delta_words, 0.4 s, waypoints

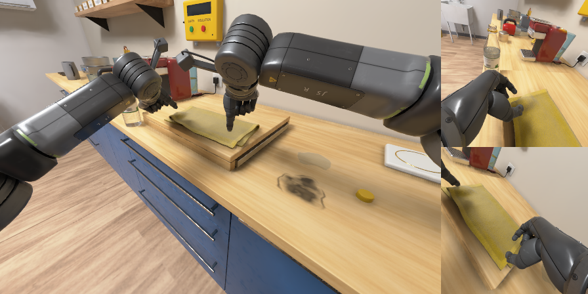R 34 182 423, -4 98 19, 21 -18 96, 16, tips 16 25 124, 16 69 125, 6 43 74, -10 40 66, -21 39 59. L -172 180 559, 41 66 62, 83 0 -55, 16, tips 16 -25 124, 16 -68 125, 6 -43 74, -10 -41 65, -21 -39 59. Head -4 16. Camera 296, 1 53 85, 100 -2 0

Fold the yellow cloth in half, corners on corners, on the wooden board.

R left 8 down 6 near 6 ccw 26 tipright 17 open 4t499497501i499503501m500500501r500500500l500500501 L left 5 down 3 away 9 ccw 1 open 4t499503501i499496501m500500501r500500499l500501500
